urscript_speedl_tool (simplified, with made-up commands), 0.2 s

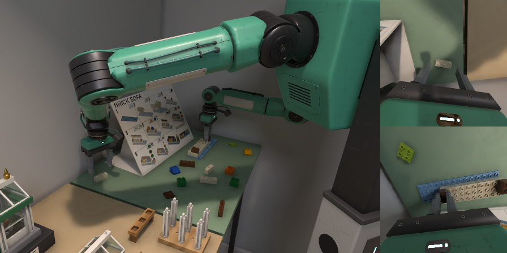R 123 564 1253, 1 100 0, -40 0 -91, 15. L -283 554 907, 1 100 1, -65 1 -76, 66. Base. Camera 608, 3 38 92, 100 -7 0

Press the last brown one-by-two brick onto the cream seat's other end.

right: speedl(in_tool([-0.001, -0.001, -0.019, 0.01, -0.03, 0.00]), a=5)
right: rq_move(186)
left: speedl(in_tool([-0.002, 0.000, 0.002, 0.00, 0.00, 0.00]), a=5)
left: rq_move(103)
set_base([0.000, 0.000, 0.00])
